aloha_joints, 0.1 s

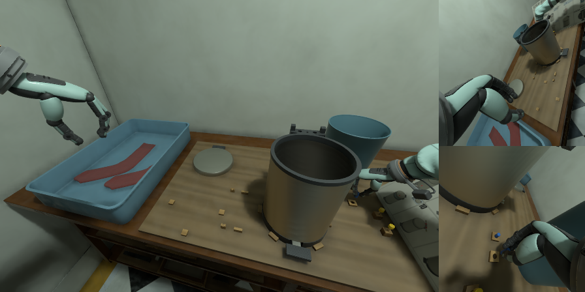R joints 77 57 -65 54 137 -70 -36, 657 -295 872, 0 0 -100, 53 85 0, 3, tips 13 30 104, 20 44 106, 6 47 105. L joints 38 98 23 114 151 -114 50, 380 331 1185, 0 1 -100, -87 50 0, 24, tips 12 -21 104, 18 -57 106, 3 -57 105. Torso joints 196. Base. Camera 183 24 1333, 79 24 -56, 26 -96 -5
[0.661, 1.704, 0.402, 1.983, 2.627, -1.985, 0.879, 0.30, 0.012, -0.021, 0.104, 0.018, -0.057, 0.106, 0.003, -0.057, 0.105, 1.352, 1.001, -1.136, 0.934, 2.385, -1.224, -0.636, 0.04, 0.013, 0.030, 0.104, 0.020, 0.044, 0.106, 0.006, 0.047, 0.105, 0.196, 0.000, 0.000, 0.000]

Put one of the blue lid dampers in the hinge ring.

[0.661, 1.704, 0.403, 1.983, 2.628, -1.986, 0.880, 0.30, 0.012, -0.020, 0.104, 0.018, -0.058, 0.106, 0.003, -0.058, 0.105, 1.448, 1.082, -1.209, 1.075, 2.338, -1.164, -0.424, 0.00, 0.013, 0.033, 0.103, 0.020, 0.043, 0.106, 0.005, 0.045, 0.105, 0.195, 0.000, 0.000, 0.000]
